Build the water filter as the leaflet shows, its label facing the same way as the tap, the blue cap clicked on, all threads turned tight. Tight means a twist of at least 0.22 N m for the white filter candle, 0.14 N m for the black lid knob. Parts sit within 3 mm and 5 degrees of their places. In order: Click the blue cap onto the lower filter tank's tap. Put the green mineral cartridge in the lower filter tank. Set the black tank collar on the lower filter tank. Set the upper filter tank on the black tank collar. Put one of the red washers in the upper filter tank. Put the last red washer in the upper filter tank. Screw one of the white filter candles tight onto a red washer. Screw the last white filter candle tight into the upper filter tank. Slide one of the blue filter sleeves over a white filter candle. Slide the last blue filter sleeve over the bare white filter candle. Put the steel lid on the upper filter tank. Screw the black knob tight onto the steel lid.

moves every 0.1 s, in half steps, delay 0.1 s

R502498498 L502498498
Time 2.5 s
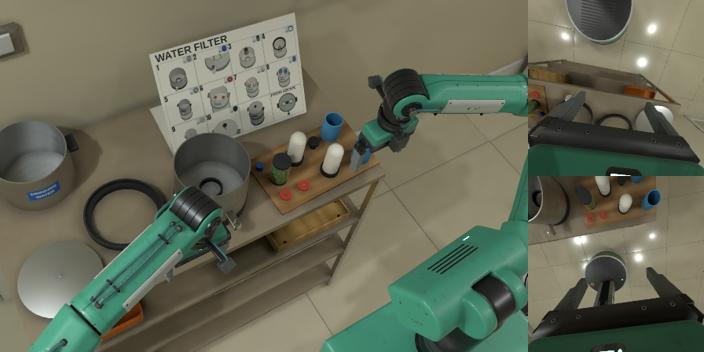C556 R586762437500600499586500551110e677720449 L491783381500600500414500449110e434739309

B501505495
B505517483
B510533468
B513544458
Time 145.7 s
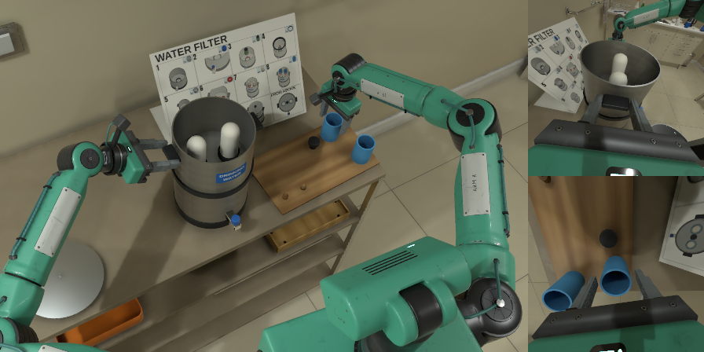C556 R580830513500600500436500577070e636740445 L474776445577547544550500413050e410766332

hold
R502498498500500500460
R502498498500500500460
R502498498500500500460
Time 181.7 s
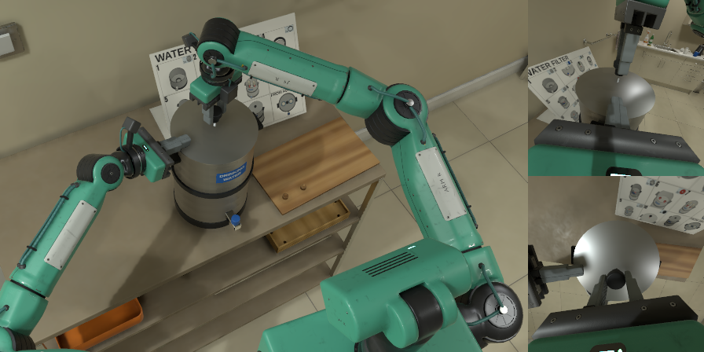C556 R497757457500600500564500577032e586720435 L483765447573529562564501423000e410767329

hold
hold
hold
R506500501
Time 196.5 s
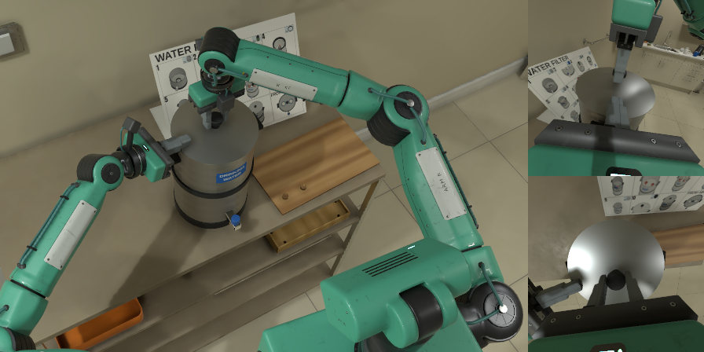C556 R497763457500600500583500556032e588723437 L483765447573529562564501423000e410767329

R502498498500508500490
R502498498500546500490
R502498498500586500500e497488494
R502498498500608502500
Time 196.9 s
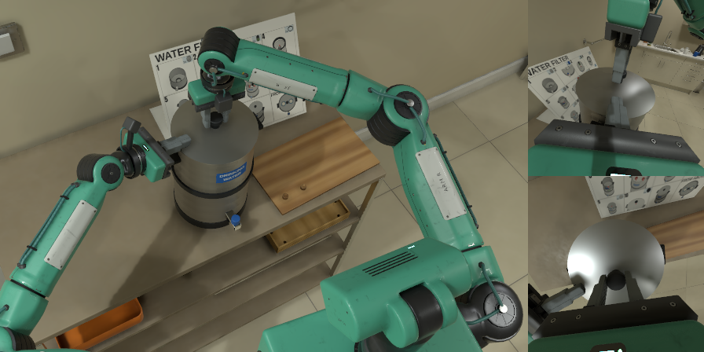C556 R497763457500600500594500535032e588722437 L483765447573529562564501423000e410767329

R502498498500612502500
R502498500500612502500
R502498498500612502500
R502498498500612502500
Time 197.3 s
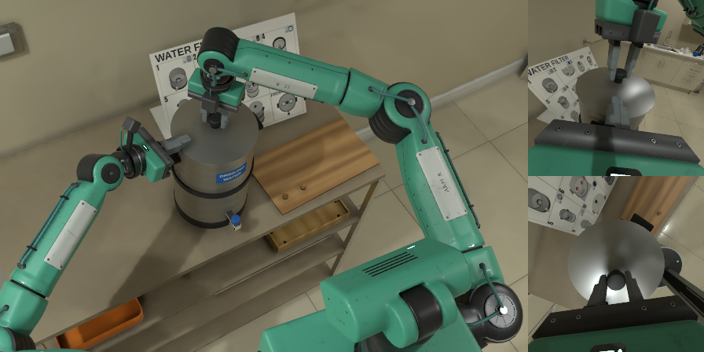C556 R497763457500600500590500456032e588720436 L483765447573529562564501423000e410767329

R502498498500610502500
R502498498500612502500e497484494
R502498498502612502500
R502498498502612502500
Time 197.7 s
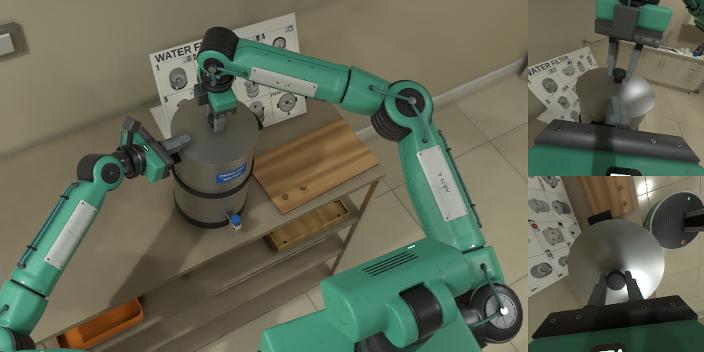C556 R497763457500600500529500404032e588717435 L483765447573529562564501423000e410767329

R502498500502612502500
R500498500502612502500
R500496500502612500500
R500496500500612500500
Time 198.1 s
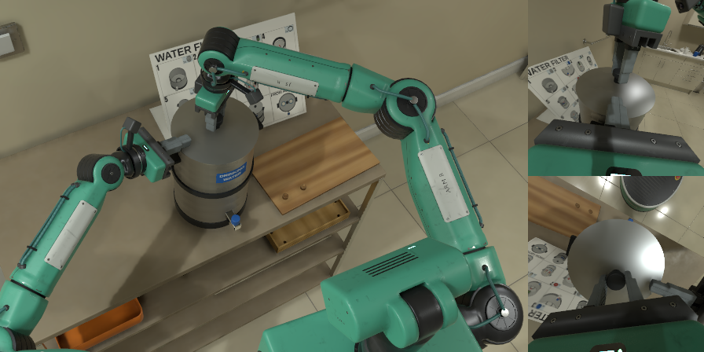C556 R497763457500600500450500414032e588714434 L483765447573530562564501423000e410767329

R502496500500610502500e493482491
R502496498502612502500
R502496498502612500500
R502496498500612502500
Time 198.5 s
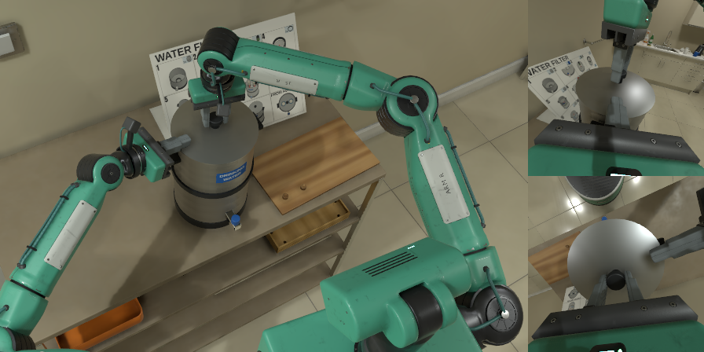C556 R497763458500600501402500478032e588710432 L483765447573529562564501423000e410767329

R502496498500612502500
R500496498500612502500
R500496498500606502500
R500496498500584502500
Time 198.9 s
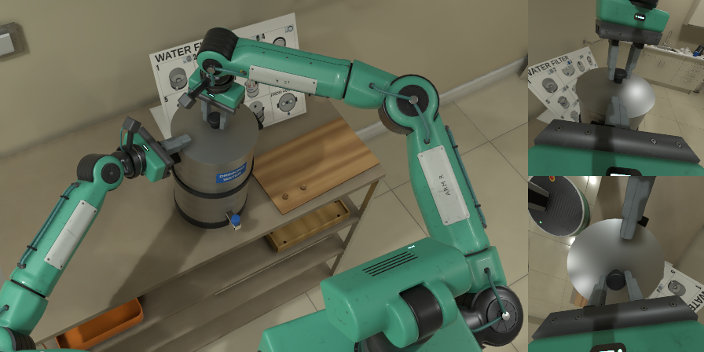C556 R497763458501600500417500556032e587706430 L483765447573529562564501423000e410767329

R500496498500558502500e495490491
R500496498500530502500
hold
hold
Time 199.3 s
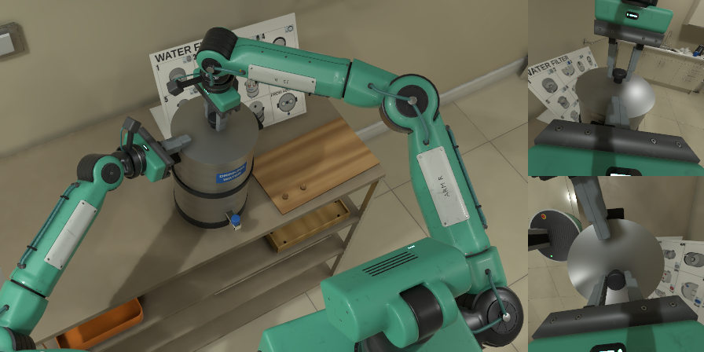C556 R497763458501600500443500582032e586704428 L483765447573530562564501423000e410767329

R500496498500498502512
hold
hold
hold
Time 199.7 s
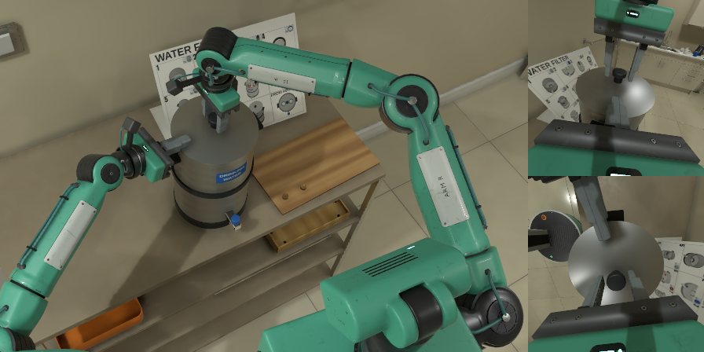C556 R497763457500600500442500582044e586704428 L483765447573529562564501423000e410767329

R504500500500492500500
R504500500500456500500
R504498500500414500500
R504500500500392500500
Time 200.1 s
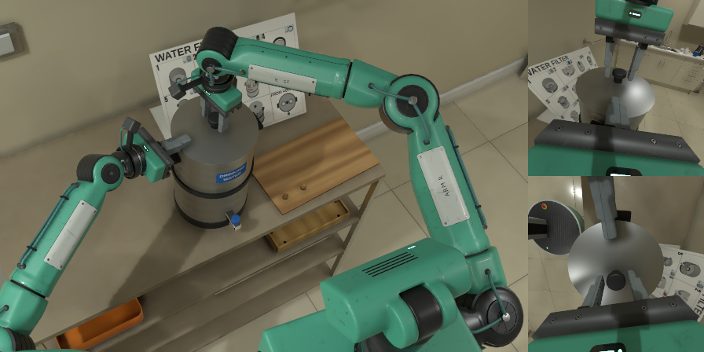C556 R497763457500600500432500573044e587705429 L483765447573530562564501423000e410767329

R504500500500388500500
R504500498500388500500
R502500498502388500500
R502498500502388500500
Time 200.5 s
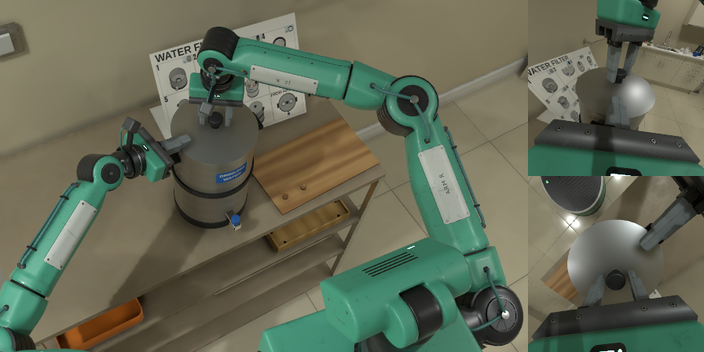C556 R497763457500600500400500491044e588709432 L483765447573529562564501423000e410767329

R502498500500388498500
R502500500500390498500e494516503
R502500498500388500500
R504500498500388500500
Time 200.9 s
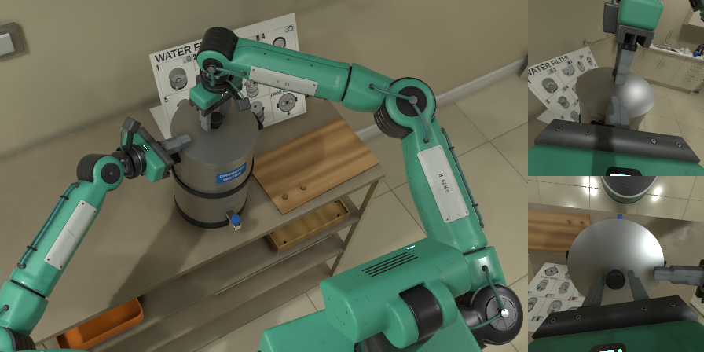C556 R497763457500600500438500421044e588712433 L483765447573529562564501423000e410767329

R504500500500388500500
R504498500500388500500
R502498500500388500500
R502500498500388500500
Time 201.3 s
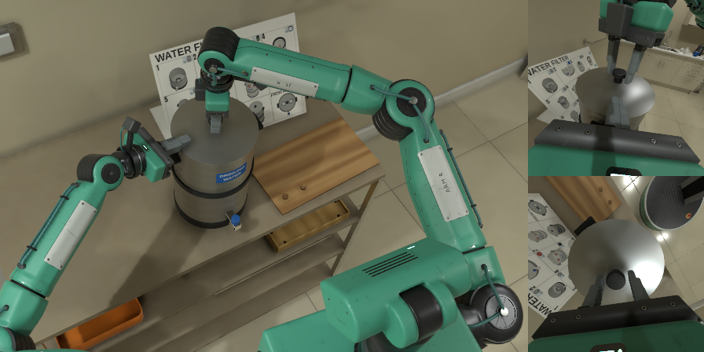C556 R497763457500600500505500400044e588716435 L483765447573529562564501423000e410767329

R502500500500388498500
R504500500500390498500
R502500500500390500500
R504498498500388500500e498508502
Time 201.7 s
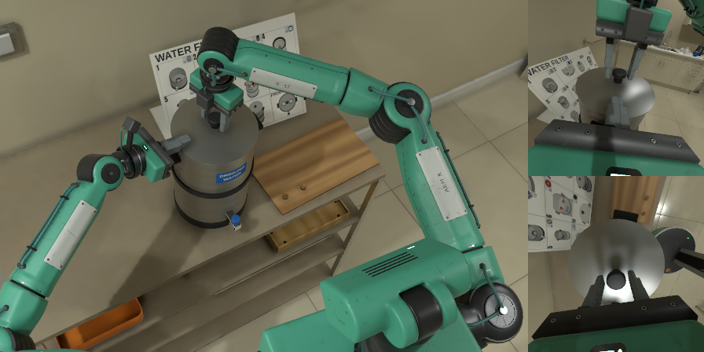C556 R497763457500600500583500444044e588719436 L483765447573529562564501423000e410767329

R504498498500388500500
R502498498500388500500
R502500500500392500500
R502500500502416500500
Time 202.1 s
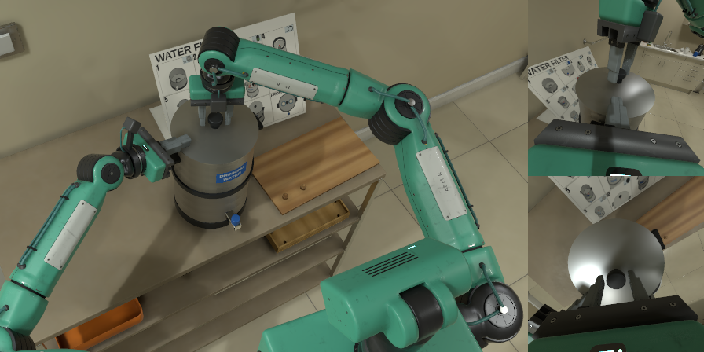C556 R497763457500600500597500522044e588721436 L483765447573530562564501423000e410767329

R504500500500444500500
R504498498500470500500
hold
hold
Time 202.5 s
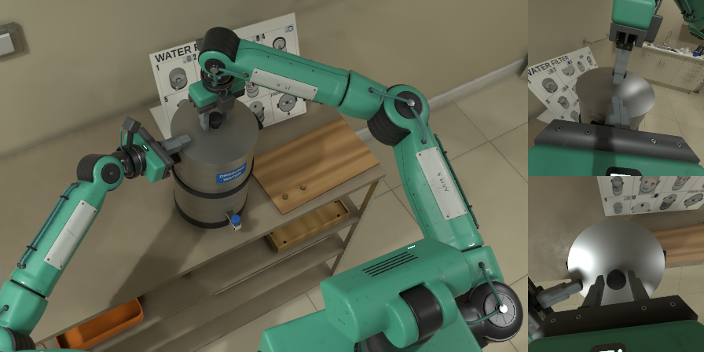C556 R497763457499600500583500556044e588722437 L483765447573529562564501423000e410767329

R502500500
R502500500500500500460
R502500500500500500460
R504498500500502500463
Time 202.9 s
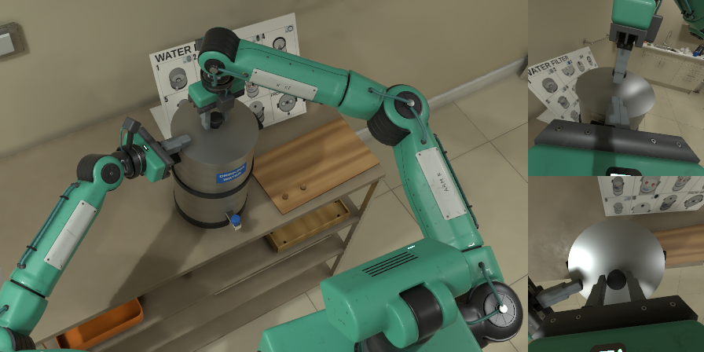C556 R497763457500600500583500556033e588722437 L483765447573529562564501423000e410767329

hold
R502498498500524500500
R502498498500566500500
R502498498500598500500
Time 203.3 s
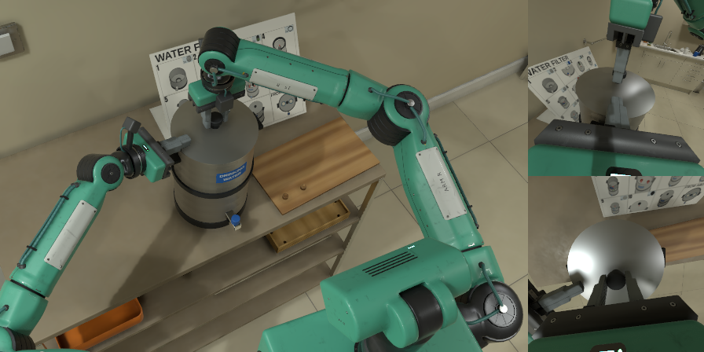C556 R497763457500600500590500544032e588722437 L483765447573529562564501423000e410767329

R502498498500608500500
R502498498500610502500e497486494
R502498498500608502500
R502498498500608502500
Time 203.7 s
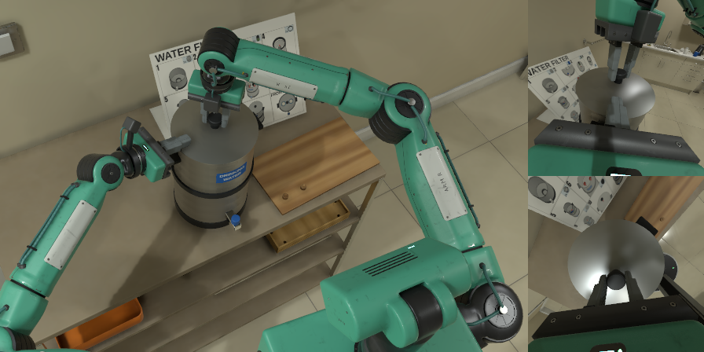C556 R497763457500600500594500467032e588720436 L483765447573529562564501423000e410767329

R502498498500610502500
R502498498500610502500
R502498498500610502500
R502498498500610502500
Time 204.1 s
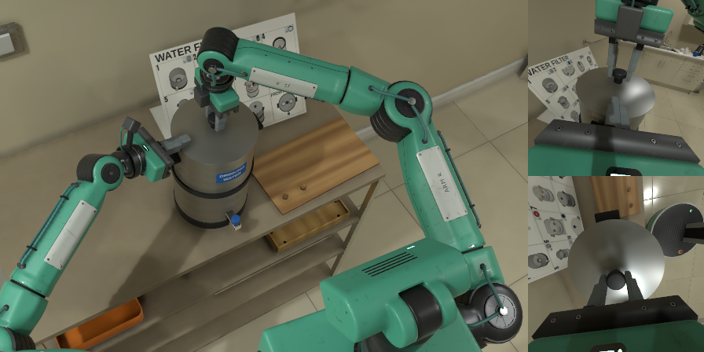C556 R497763457500600500551500414032e588718435 L483765447573529562564501423000e410767329

R502498498500610502500
R502498498502610502500e497482494
R502498498502610502500
R502496498500610502500
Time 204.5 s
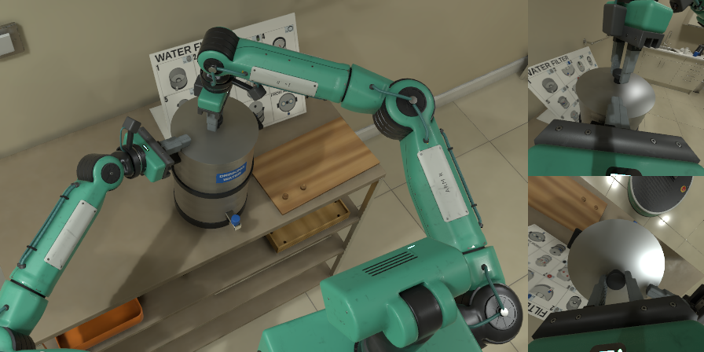C556 R497763457500600500463500407032e588715434 L483765447573530562564501423000e410767329

R502496498500608500500
R502496498500610500500
R502496498500610502500
R502496498500610502500e493482489
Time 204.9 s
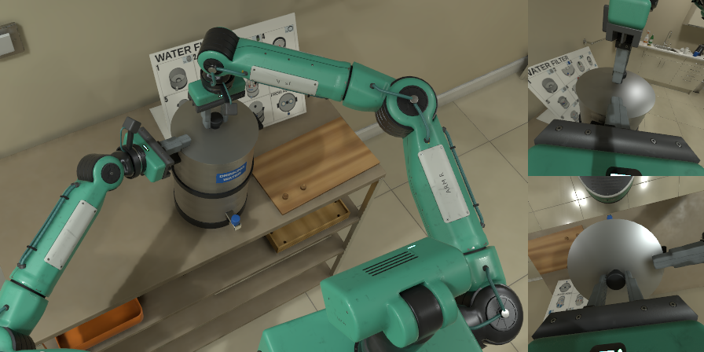C556 R497763458500600500412500453032e588711433 L483765447573529562564501423000e410767329

R502496498500610502500
R500496498500608502500
R500496498500602502500
R500498498500586502500
